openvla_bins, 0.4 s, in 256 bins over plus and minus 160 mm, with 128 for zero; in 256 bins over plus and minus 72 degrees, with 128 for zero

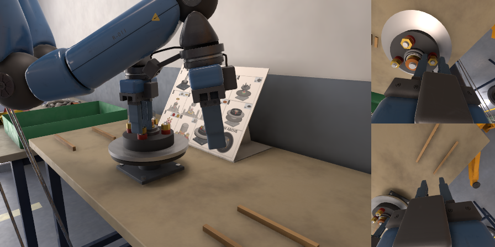R 52 23 494, 18 95 26, -6 27 -96, 31. L -112 8 741, 2 96 27, -48 25 -84, 31. Base. Camera 341, -2 -96 -26

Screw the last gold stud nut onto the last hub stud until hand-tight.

128 128 128 128 128 128 85 128 128 128 126 48 106 84 128 128 128
